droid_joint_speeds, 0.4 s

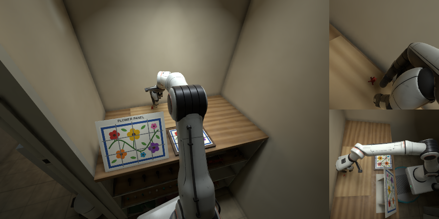R joints 14 31 80 5 42 -36, 784 -118 944, -2 0 -100, 100 3 -2, 5, tips 21 47 177, 22 86 178, 9 62 105, -14 57 94, -30 56 84. Torso joints 438. Base. Camera 21 122 1517, 72 -30 -62, -39 -92 0

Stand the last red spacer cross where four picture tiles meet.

[-0.11, 0.28, -0.31, -0.32, -0.04, 0.56, 0.96, 0.000, 0.000, 0.000, 0.000, 0.000, 0.000, 0.000, 0.000, 0.000, 0.000, 0.000, 0.000, 0.000, 0.000, 0.000, 0.000, 0.000, 0.000, 0.000]
